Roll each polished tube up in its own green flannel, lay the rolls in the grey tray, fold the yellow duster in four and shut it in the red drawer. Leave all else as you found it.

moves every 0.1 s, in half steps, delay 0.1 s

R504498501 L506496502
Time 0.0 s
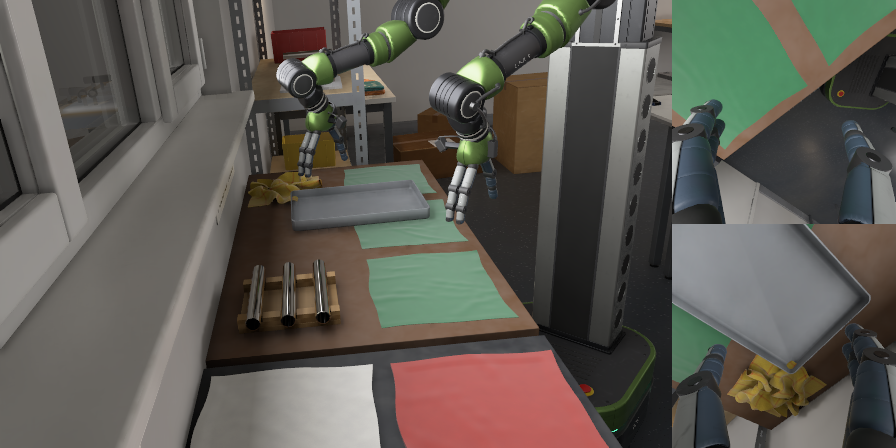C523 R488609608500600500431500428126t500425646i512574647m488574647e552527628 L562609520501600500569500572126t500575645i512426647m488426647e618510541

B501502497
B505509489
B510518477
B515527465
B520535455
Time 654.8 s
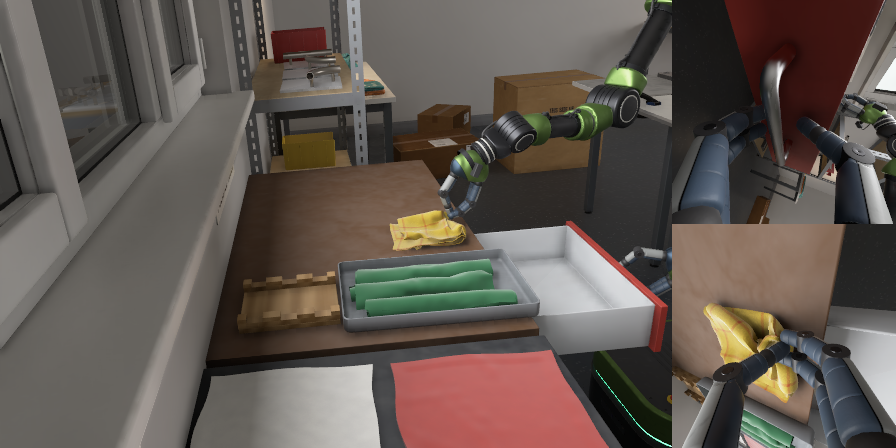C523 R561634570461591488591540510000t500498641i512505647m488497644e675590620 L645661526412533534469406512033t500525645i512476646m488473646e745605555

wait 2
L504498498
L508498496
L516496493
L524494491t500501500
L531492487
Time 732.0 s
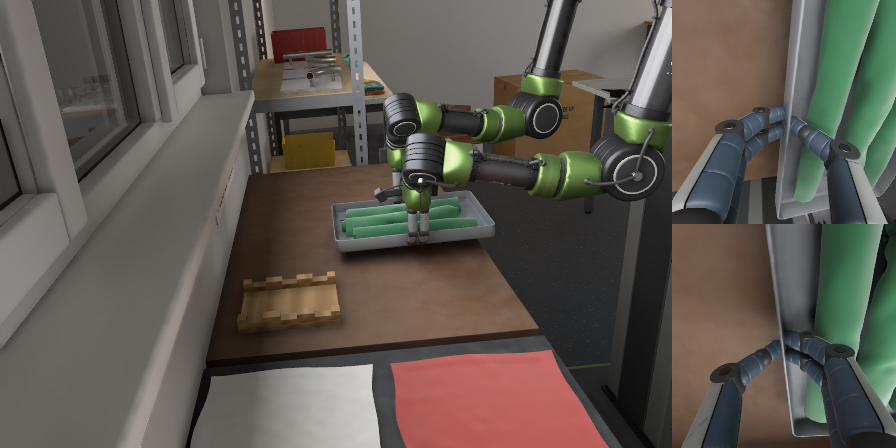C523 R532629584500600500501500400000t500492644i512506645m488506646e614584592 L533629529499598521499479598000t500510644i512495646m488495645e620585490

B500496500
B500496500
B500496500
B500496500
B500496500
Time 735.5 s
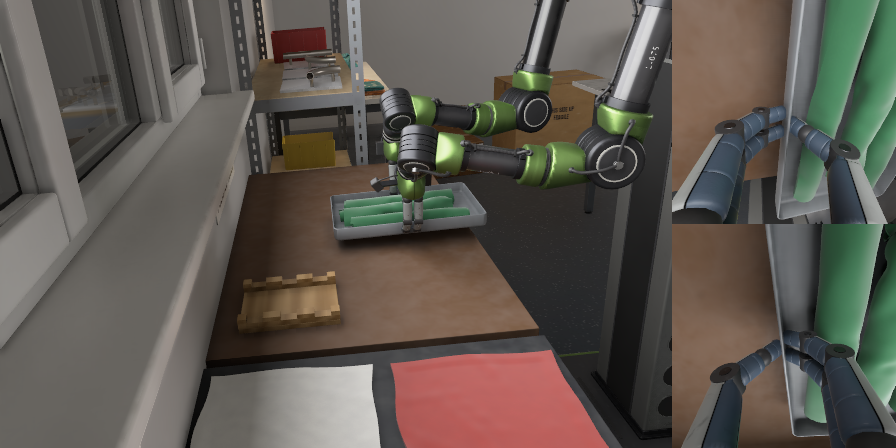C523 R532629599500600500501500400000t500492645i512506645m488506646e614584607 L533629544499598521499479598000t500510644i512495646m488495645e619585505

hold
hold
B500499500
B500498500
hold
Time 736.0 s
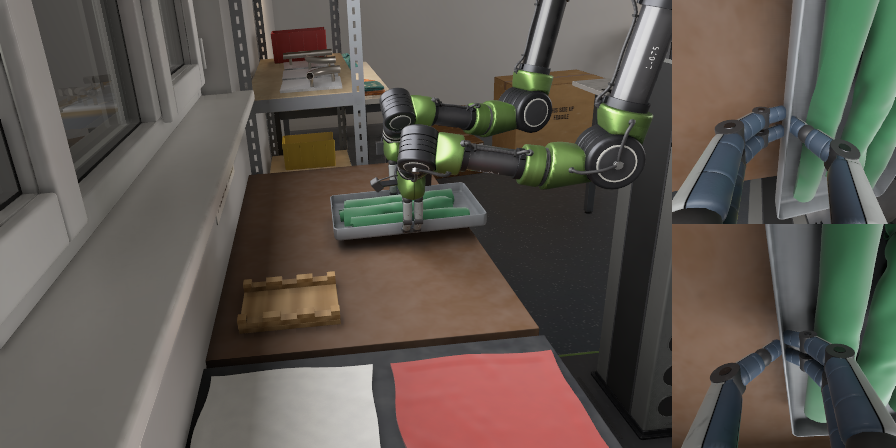C523 R532629599500600500501500400000t500492645i512506645m488506646e614584607 L533629544499598521499479598000t500510644i512495646m488495645e619585505

B500498500
B500497500
B500496500
B500497500
B500497500
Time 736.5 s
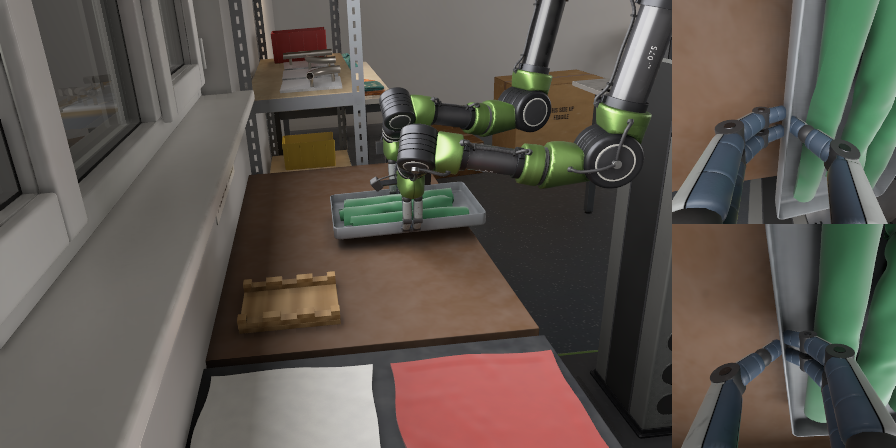C523 R532629600500600500501500400000t500492645i512506645m488506646e614584609 L532629545499598521499479598000t500510644i512495646m488495645e619585507

B500496500
B500495500
B500495500
B500495500
B500495500
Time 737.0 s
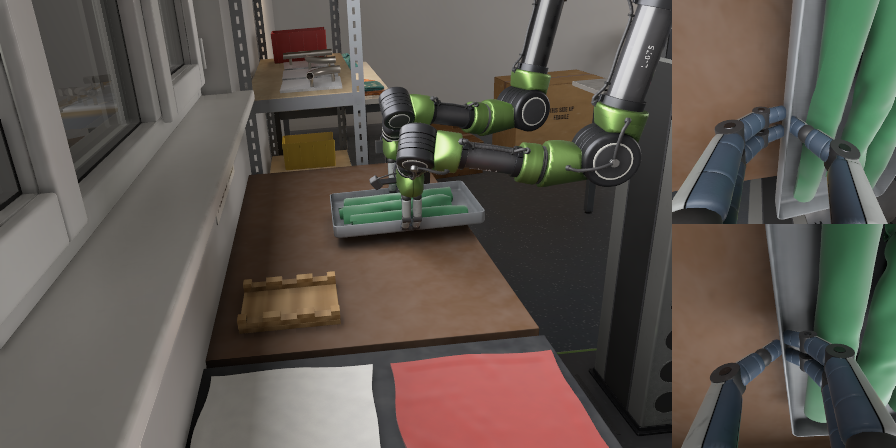C523 R532629603500600500501500400000t500492645i512506645m488506646e614584611 L532629548499598521499479598000t500510644i512495646m488495645e619585509

B500495500
B500495500
B500495500
B500495500
B500494500
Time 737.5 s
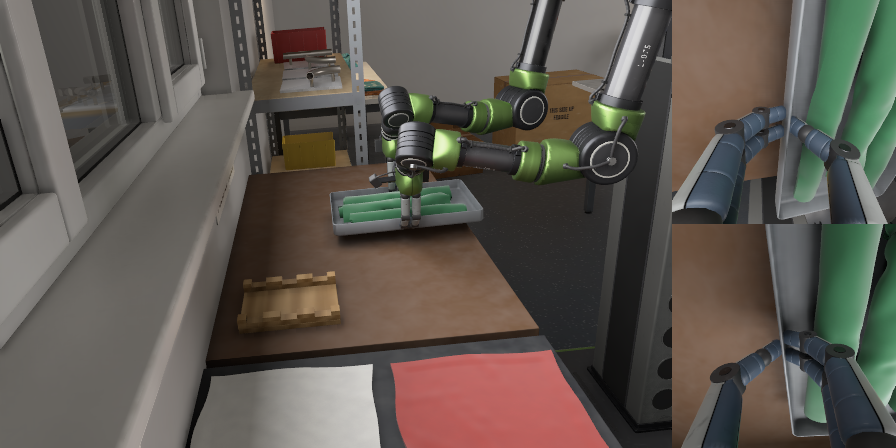C523 R532629605500600500501500400000t500492645i512506645m488506646e614584614 L532629550499598521499479598000t500510644i512495646m488495645e619585512

B500494500
B500494500
B500495500
B500495500
B500495500
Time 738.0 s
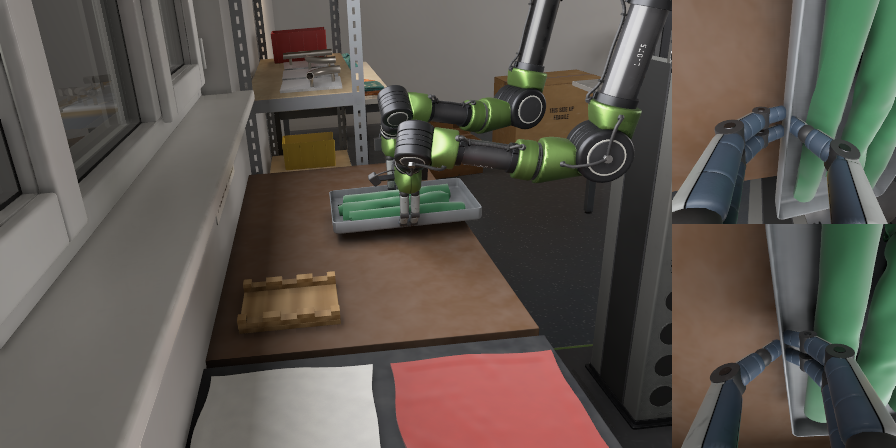C523 R532629608500600500501500400000t500492645i512506645m488506646e614584617 L532629553499598521499479598000t500510644i512495646m488495645e619585515

B500494500
B500494500
B499495500
B499495500
B500495500
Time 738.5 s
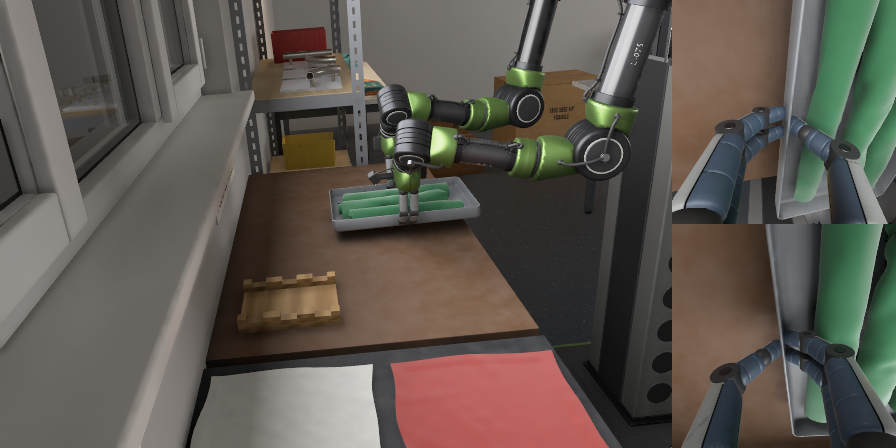C523 R532629611500600500501500400000t500492645i512506645m488506646e614584620 L532629556499598521499479598000t500510644i512495646m488495645e619585517

B500496500
B500496500
B500496500
B500496500
B500497500
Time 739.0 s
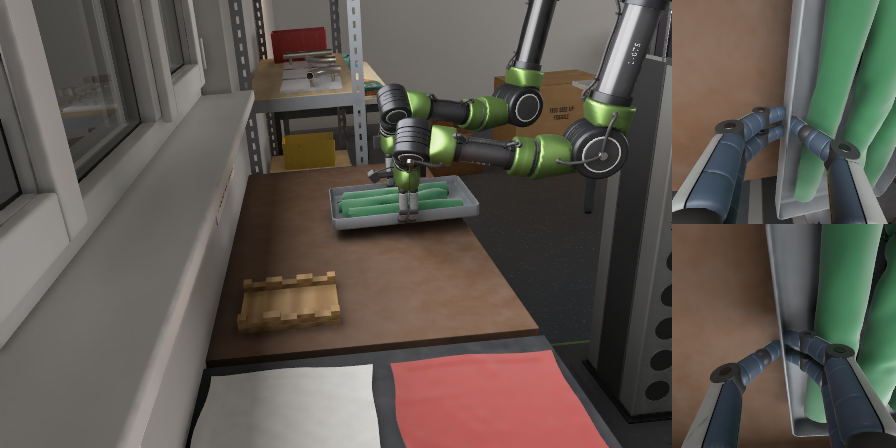C523 R532629613500600500501500400000t500492645i512506645m488506646e614584622 L532629558499598521499479598000t500510644i512495646m488495645e619585520

B500497500
hold
B500498500
hold
B500498501
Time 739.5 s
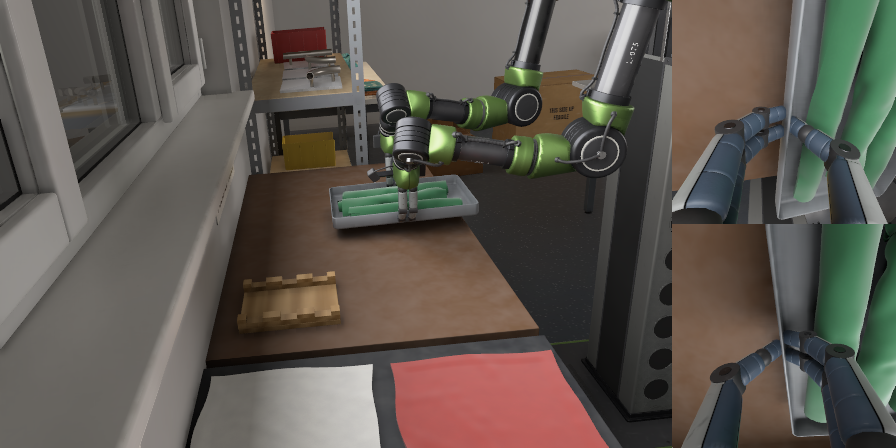C523 R532629615500600500501500400000t500492645i512506645m488506646e614584623 L532629560499598521499479598000t500510644i512495646m488495645e619585521

hold
hold
hold
hold
Ri500485493m500479489 B500499499
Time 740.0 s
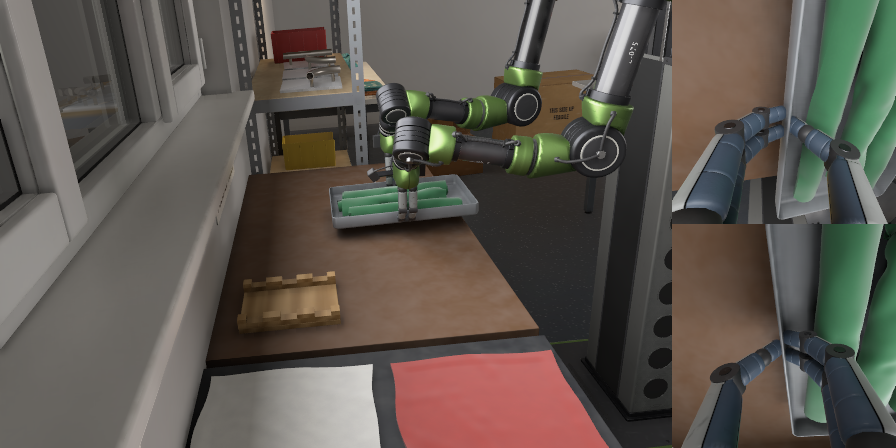C523 R532629615500600500501500400000t500492645i512506645m488506646e613584623 L532628560499598521498479598000t500510644i512495646m488495645e619585521

hold
B500498500
B500498501
B500497500
B500497500
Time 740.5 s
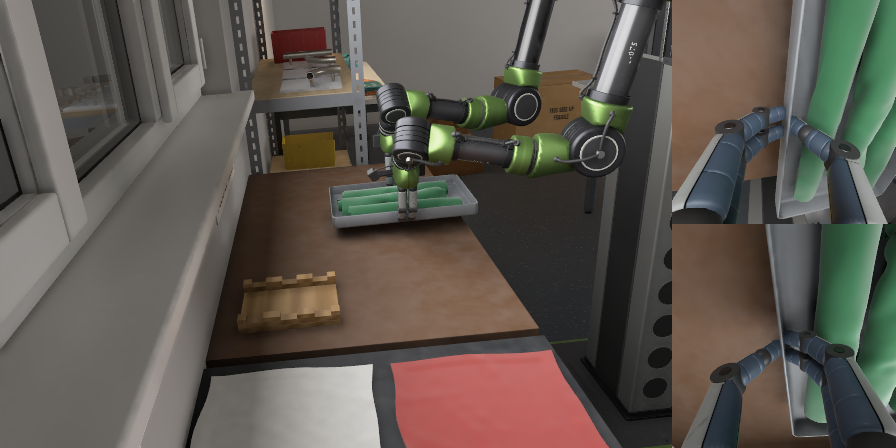C523 R532629616500600500501500400000t500492645i512506646m488506646e613584624 L532629561499598521498479598000t500510644i512495646m488495645e619585522

B500497500
B500497500
B500496500
B500495500
B500495500
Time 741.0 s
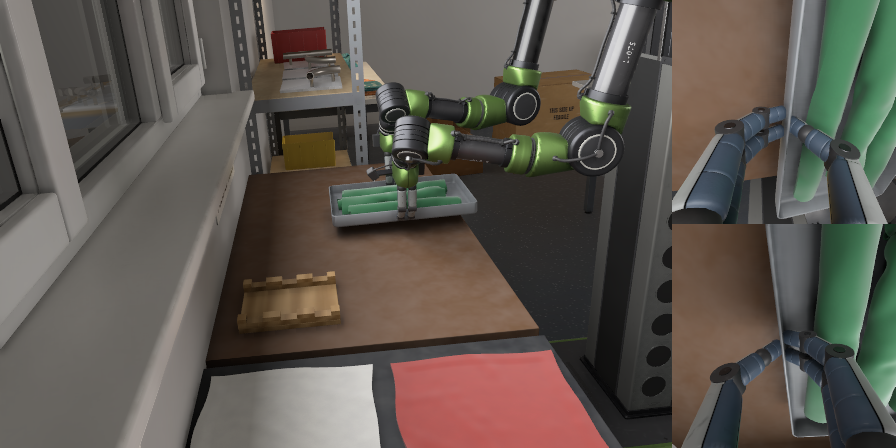C523 R531629618500600500501500400000t500492645i512506646m488506646e613584626 L532629563499598521499479598000t500510644i512495646m488495645e619585524

B500495500
B500495500
B500495500
B500495500
B500495500
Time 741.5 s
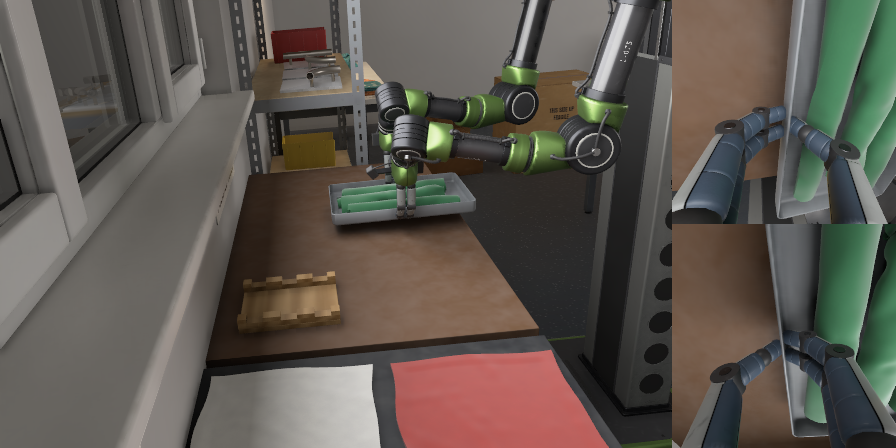C523 R531629620500600500501500400000t500492645i512506646m488506646e613584629 L532629565499598521499479598000t500510644i512495646m488495645e619585527

B500495500
B500494500
B500494500
B500494500
B500495500
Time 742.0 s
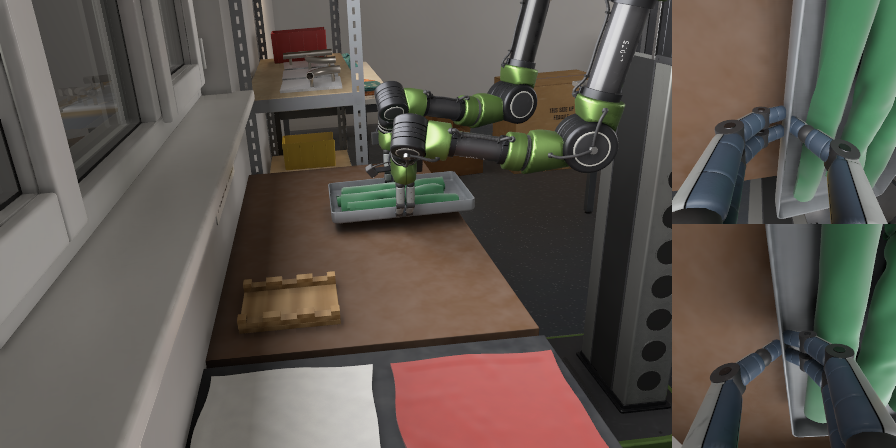C523 R531629623500600500501500400000t500492645i512506646m488506646e613584632 L532629569499598521499479598000t500510644i512495646m488495645e619585530

B500495500
B500495500
B500495500
B500495500
B500495500
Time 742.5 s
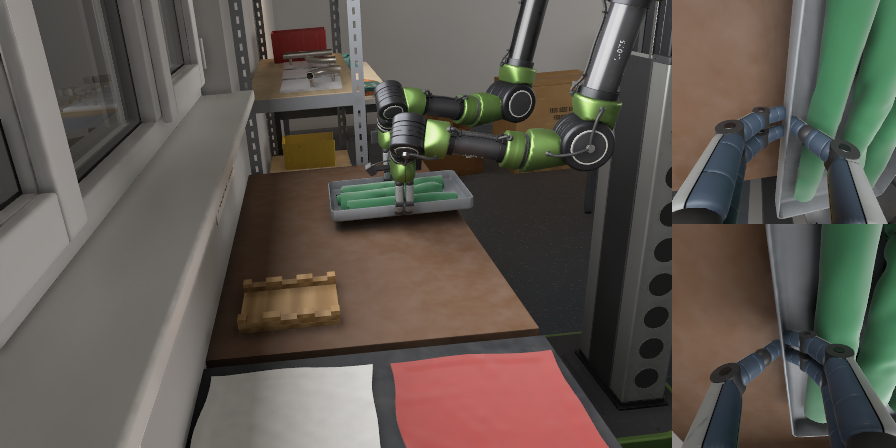C523 R531629626500600500501500400000t500492645i512506646m488506646e613584634 L532629571499598521499479598000t500510644i512495646m488495645e618585532

B500495500
B500496500
B500496500
B500496500
B500497500
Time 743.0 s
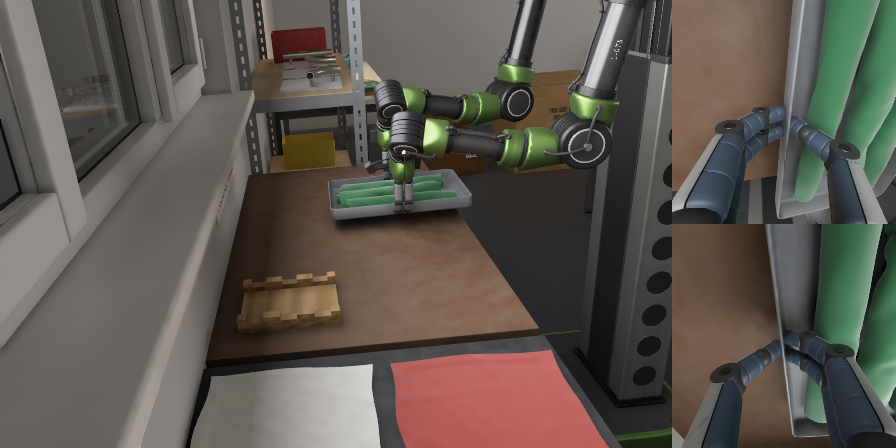C523 R531629628500600500501500400000t500492645i512506646m488506646e613584637 L532629573499598521499479598000t500510644i512495646m488495645e618585535

B500497500
hold
B500498500
hold
B500499500
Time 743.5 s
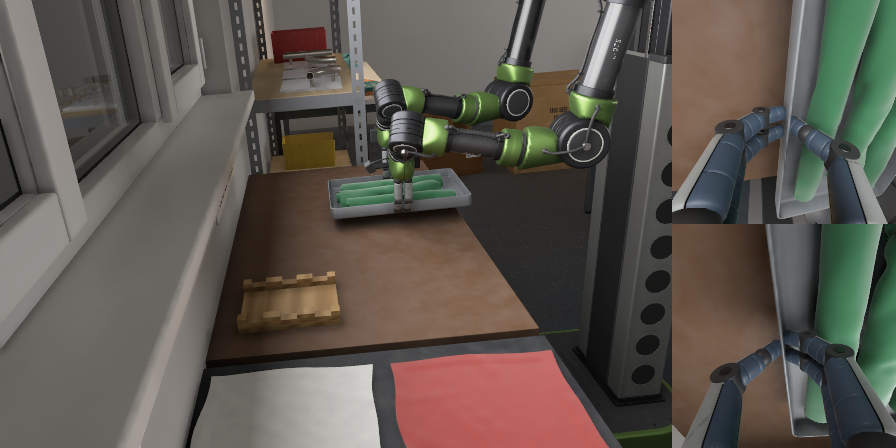C523 R531629629500600500501500400000t500492645i512506646m488506646e613584638 L531629575499598521499479598000t500510644i512495646m488495645e618585536

hold
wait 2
R500496500 L500496500
R498496500 L498496500
R492496502 L492496500
R488496502 L488496502
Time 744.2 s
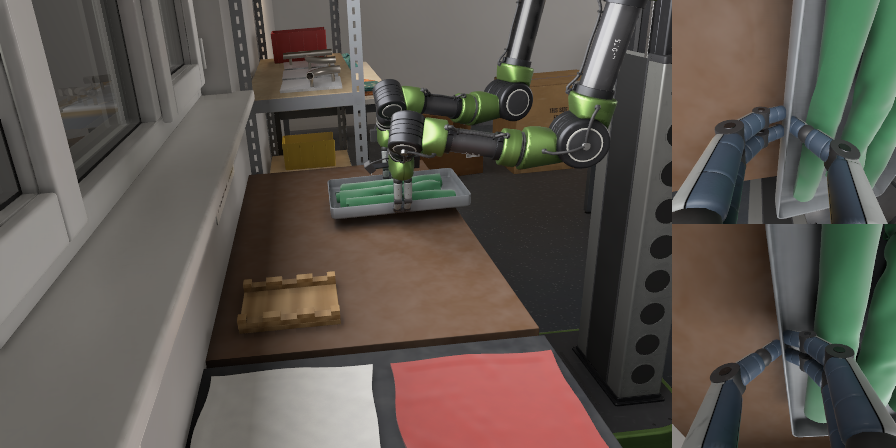C523 R531629630500600500501500400000t500492645i512506646m488506646e612584638 L531629575499598521499479598000t500510644i512495646m488495645e618585536

R482496501 L482496501
R476498503 L476496501
R468498503 L468496501
R462498502 L462498502
R458500502 L458498502
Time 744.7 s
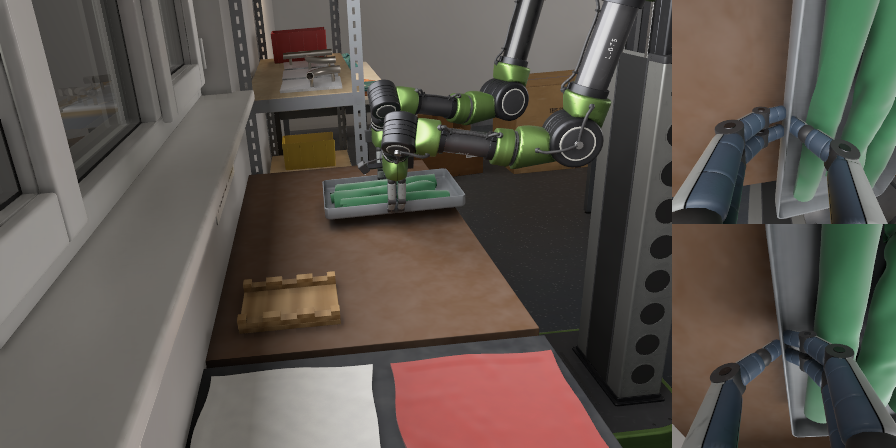C523 R526629630500600500501500400000t500492645i512506646m488506646e608583637 L527629575499598521499479598000t500510644i512495646m488495645e613583536

R456500504 L456498502
R454500504 L454498502
R454500504 L454500504
R456500504 L454500502
R456500504 L458500502
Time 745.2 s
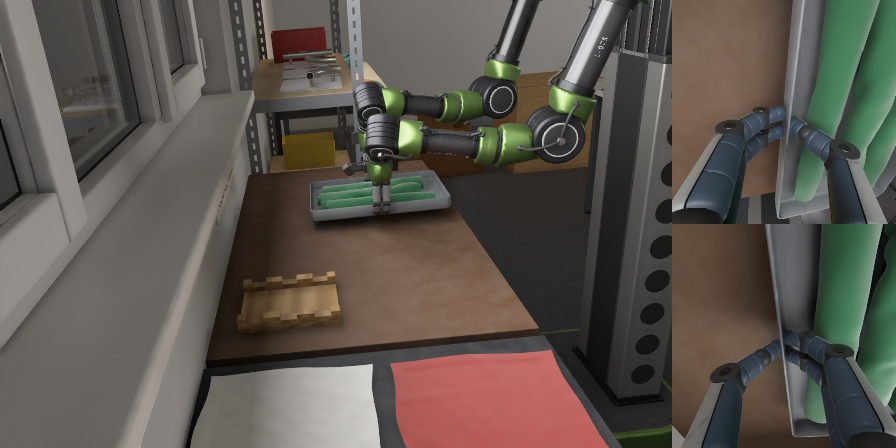C523 R517630631501600500501500400000t500492645i512506646m488506646e600580635 L517630576499598521499479598000t500510644i512495646m488495645e604580537

R462502502 L462502502
R466504503 L466502503
R472506503 L472506501
R478508503 L478508501
R484510501 L484510499
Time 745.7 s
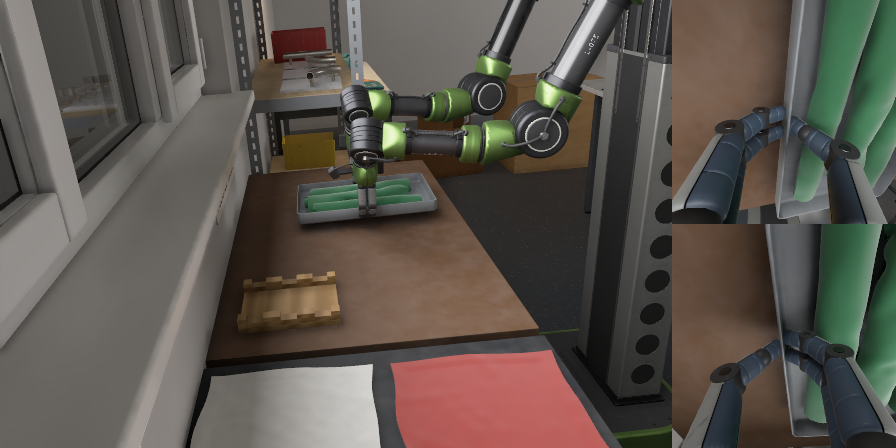C523 R509632631501600500501500400000t500492645i512506646m488506646e593578634 L510632576499598521499479598000t500510644i512495646m488495645e597578538

R488510502 L488508500
R494510502 L492508500
R496508502 L496508500
R498506500 L500506500
R500506500 L502506500
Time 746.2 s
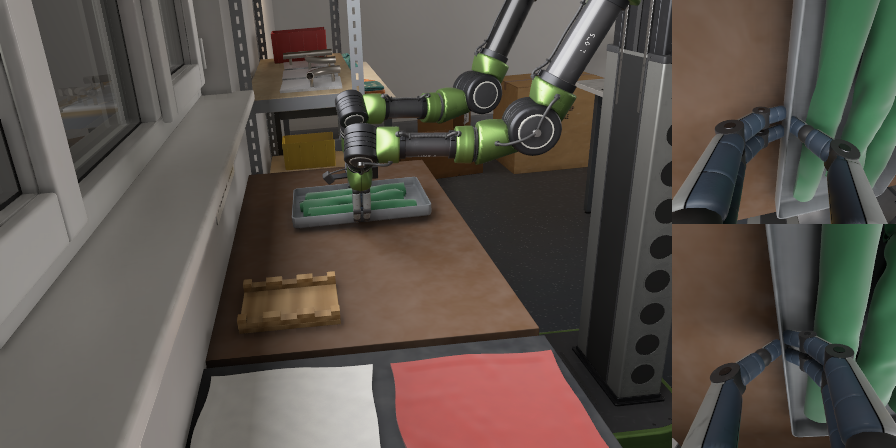C523 R507634631501600500501500400000t500492645i512506646m488506646e591577634 L507634576499598521499479598000t500510644i512495646m488495645e595576538

R502504500 L502504498
R502504500 L502504498
hold
R502500500 L502500500
hold
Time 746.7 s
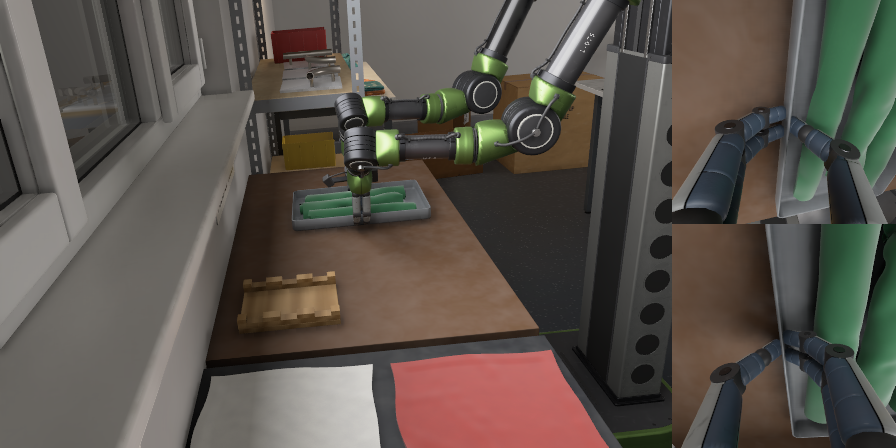C523 R507636631500600500501500400000t500492645i512506646m488506646e591577634 L507636576499598521499479598000t500510644i512495646m488495645e594576538

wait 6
R504496500
hold
hold
hold
L502496498
R502498498
L502498498
R502498500
R502500500 L502500500
hold
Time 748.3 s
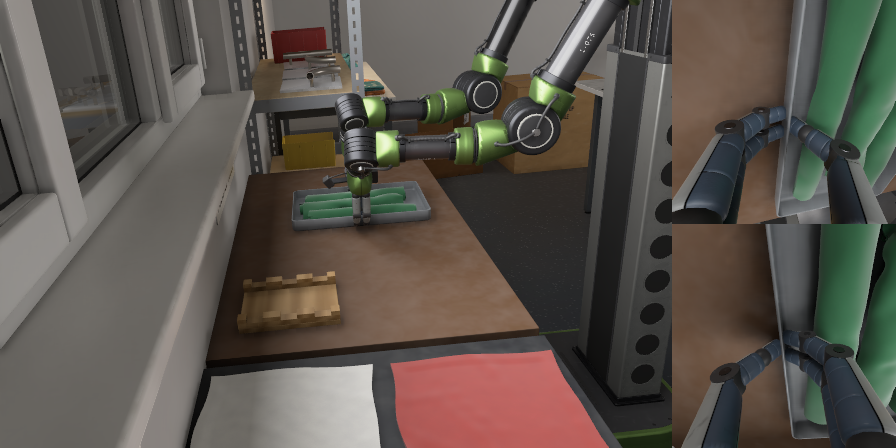C523 R507636631500600500501500400000t500492645i512506646m488506646e591577634 L507636576499598521499479598000t500510644i512495646m488495645e594576538

hold
hold
Rt500519490i500485491m500481489
hold
hold
R502496500 L502496500
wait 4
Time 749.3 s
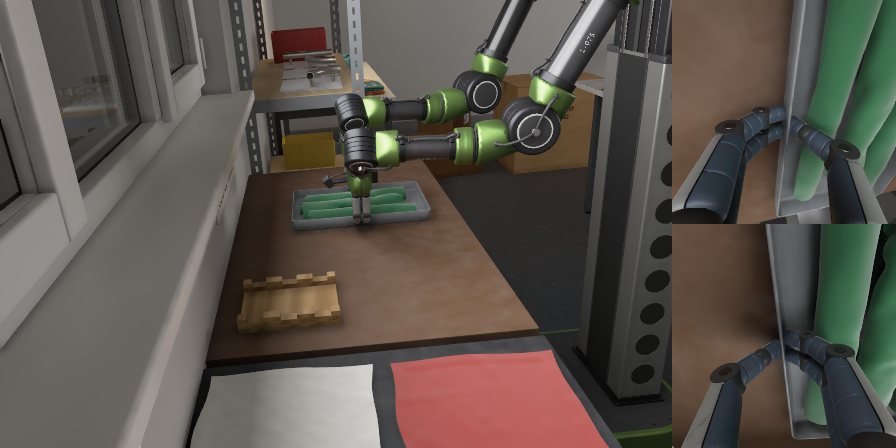C523 R507636631500600500501500400000t500491645i512506645m488506646e591577634 L507636576499598521499479598000t500510644i512495646m488495645e594576538

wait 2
L502496500
R502498500t500514493i500489495m500486493 L502498500t500486493i500512494m500510496
Rt500504499i500497499m500496499 Lt500496498i500504498m500503499
Rt500499500i500501500m500501500 Lt500501500i500499500m500499500
Rt500498500i500502500m500502500 Lt500502500i500498500m500498500
Rt500497499i500503499m500503499 Lt500503500i500497500m500497500
Rt500496500i500504500m500505500 Lt500504500i500495500m500495500
Rt500492500i500508501m500509500 Lt500506500i500492500m500493500
Lt500503501m500494501
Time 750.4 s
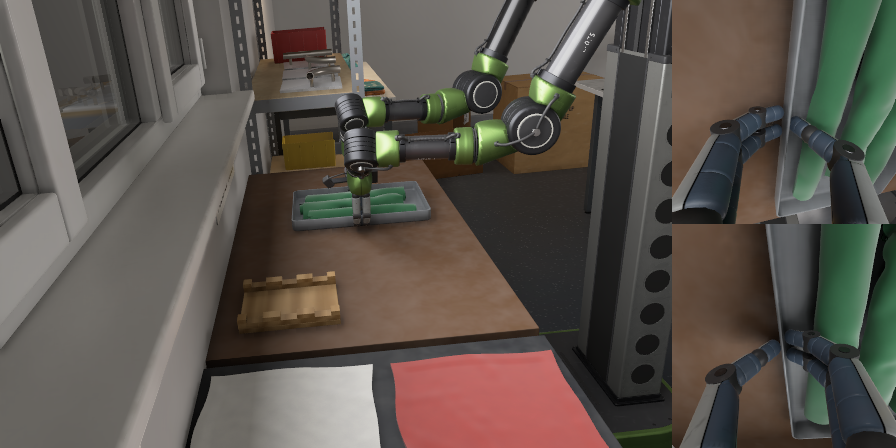C523 R507636631500600500501500400012t500484645i512513646m488513646e591577634 L507636576499598521499479598012t500516645i512487646m488488646e594576538

Rt500496500i500506501 Lm500495501
Li500498501
hold
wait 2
R502500502 L502502498
R502502502
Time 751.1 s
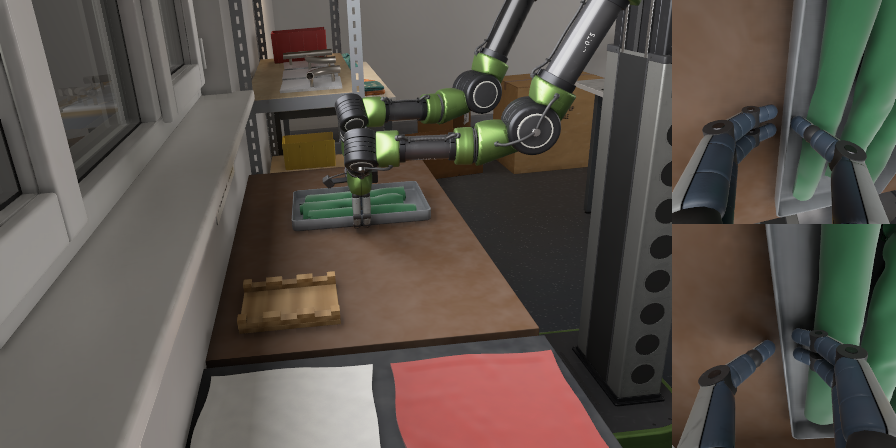C523 R507636631500600500501500400018t500482645i512517646m488517646e591577634 L507636576499598521499479598015t500517646i512484647m488484646e594576538

R502502504 L502502496
hold
hold
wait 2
R502496500 L502496500
R502492500 L502492500
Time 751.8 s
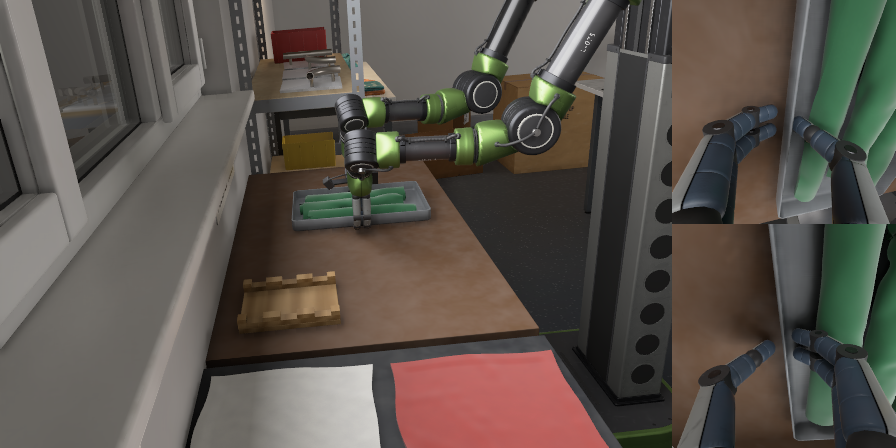C523 R507636632500600500501500400018t500482645i512517646m488517646e591577634 L507636576499598521499479598015t500517646i512484647m488484646e594576538

R502484500 L502484498
R502478500 L502478498
R504470502 L502470498
R504464502 L502464498
R504458504 L506456496
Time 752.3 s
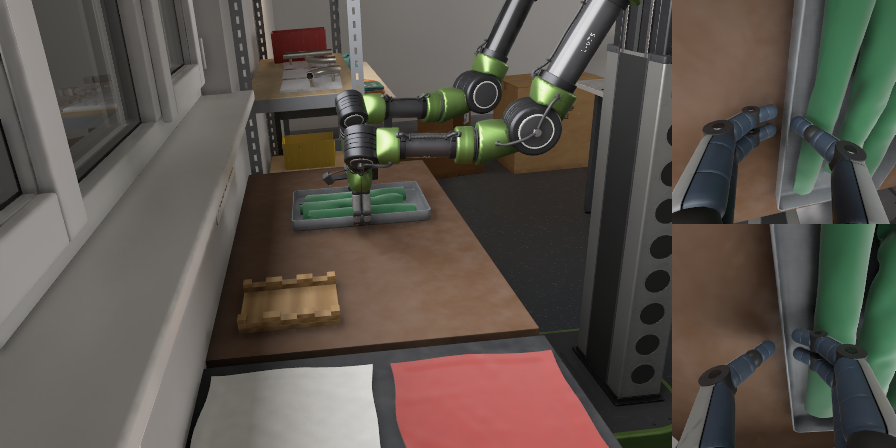C523 R507632632500600500501500400018t500482645i512517646m488517646e592577634 L507632576499598521499479598015t500517646i512484647m488484646e595577538

R506454508t500495500i500505500m500505500 L510450490t500504500i500496500m500496500
R513450517500498500500t500487500i500513500m500513500 L517444483t500513500i500488500m500487500
R521448523500494500500t500496500i500505500m500504500 L527442471t500504500i500497500m500496500
R535448533500486500500t500491500i500509500m500509500 L542442458t500509500i500491500m500491500
R548450544500478500500t500488500i500513500m500513500 L556444446t500513500i500486500m500487500
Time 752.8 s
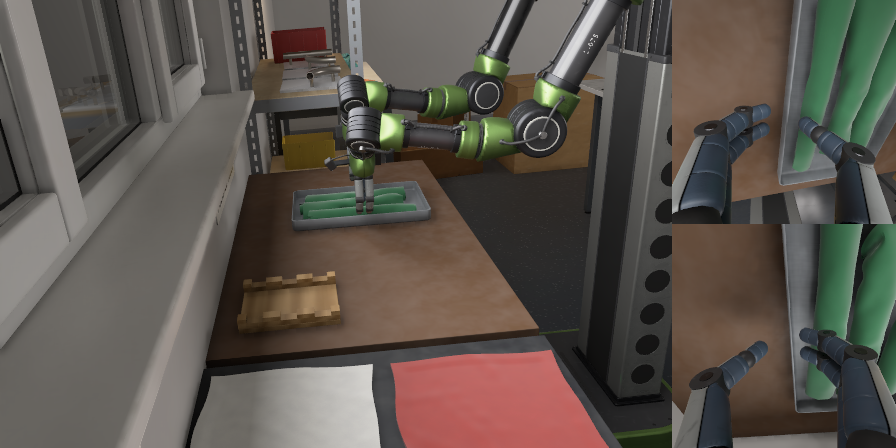C523 R510622636500600500505500400038t500472645i512527647m488526647e594578636 L512621571498598521498479598033t500526646i512476647m488475647e598578536

R562454555500470500500 L571446433t500515500i500484500m500485500
R572458561500462500500 L581450423
R577460565500458500500 L589454417
R581460567500456500500 L591458416498502498500
R576464563502458500500 L585462419
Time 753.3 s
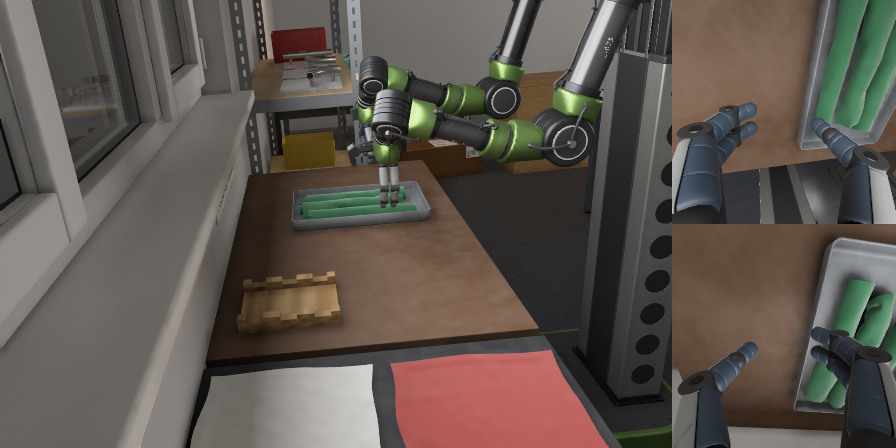C523 R524614648500600499530499405059t500462645i512538647m488538647e609584641 L527612556498598521499479598060t500539646i512462647m488462647e611583532

R568468557502464500500 L577466429
R552476544502472500500 L560474444
R539482532502480500500 L544480460
R523488519500488500500 L527488475
R514494509
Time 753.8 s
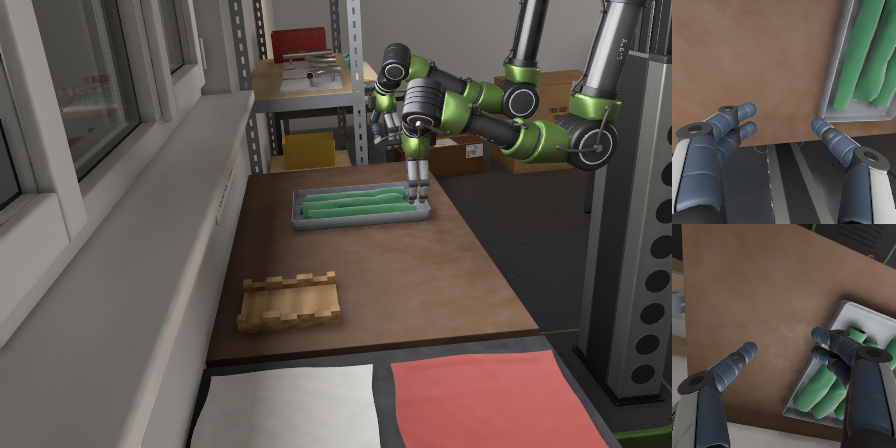C523 R532610655500600500545500411059t500462645i512538647m488538647e621586643 L537608547499598521499479598060t500539646i512462647m488462647e618585531

hold
hold
hold
hold
hold
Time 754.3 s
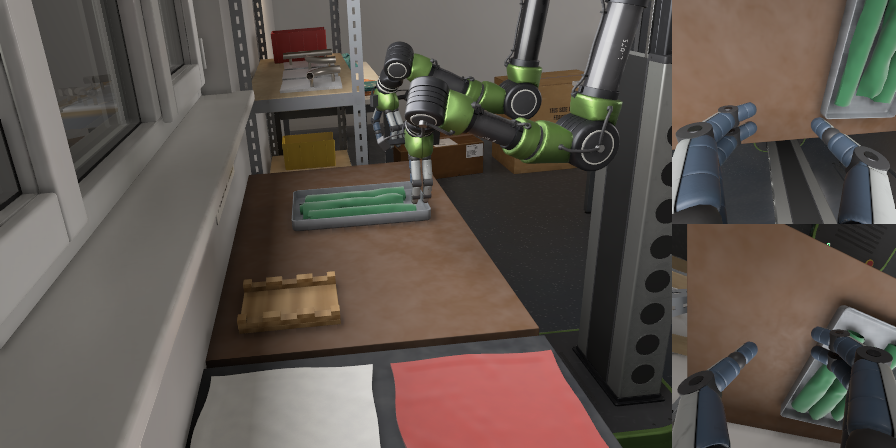C523 R533610655500600500546500411059t500462645i512538647m488538647e621586643 L537608546499598520499480598060t500539646i512462647m488462647e619585531

hold
L500500500
hold
hold
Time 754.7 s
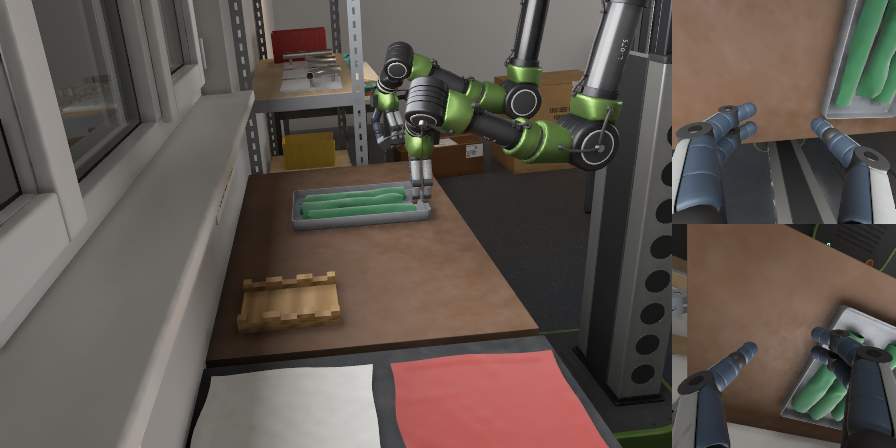C523 R533610655500600500546500411059t500462645i512538647m488538647e621586643 L537608546499598520499480598060t500539646i512462647m488462647e619585531

hold
hold
hold
hold
hold
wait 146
done
